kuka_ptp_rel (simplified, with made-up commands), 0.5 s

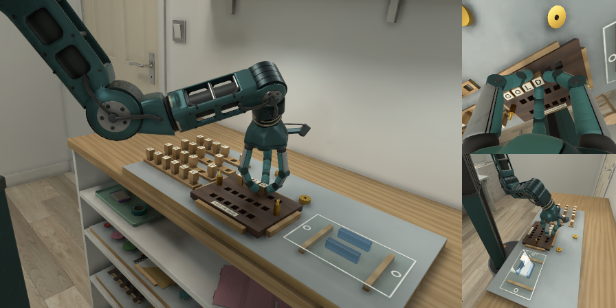R joints 72 26 83 34 -90 116, 276 -436 64, -3 -6 -100, -100 7 3, 23, tips 0 -21 152, 15 9 152, -17 10 152. Torso joints 752. Base. Camera -396 -437 402, 92 11 -37, 14 -99 6

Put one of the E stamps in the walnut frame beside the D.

PTP_REL {A1 0.00, A2 0.23, A3 0.90, A4 0.00, A5 -0.93, A6 0.63}
GRIP(28.6)
SET_index({index_x 3.5, index_y 2.2, index_z 0.5})
SET_middle({middle_x -1.2, middle_y 0.7, middle_z 0.0})
